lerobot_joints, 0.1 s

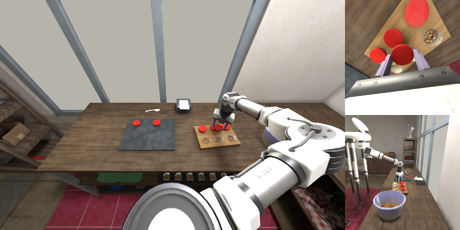R joints 72 104 -113 86 -73 69 -146, 720 -307 871, -1 1 -100, -44 -90 0, 57. Torso joints 662. Base. Head -1 45. Camera 251 -1 1456, 70 -1 -71, -1 -100 0
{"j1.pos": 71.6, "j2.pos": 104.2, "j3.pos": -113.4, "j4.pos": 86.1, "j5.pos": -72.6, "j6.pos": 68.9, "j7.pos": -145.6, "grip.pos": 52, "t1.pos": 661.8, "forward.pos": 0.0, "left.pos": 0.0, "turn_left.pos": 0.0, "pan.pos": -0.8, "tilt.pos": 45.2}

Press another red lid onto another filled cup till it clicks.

{"j1.pos": 72.7, "j2.pos": 102.4, "j3.pos": -115.0, "j4.pos": 78.6, "j5.pos": -71.3, "j6.pos": 69.2, "j7.pos": -149.8, "grip.pos": 43, "t1.pos": 663.2, "forward.pos": 0.1, "left.pos": 0.1, "turn_left.pos": 0.0, "pan.pos": -0.8, "tilt.pos": 45.2}
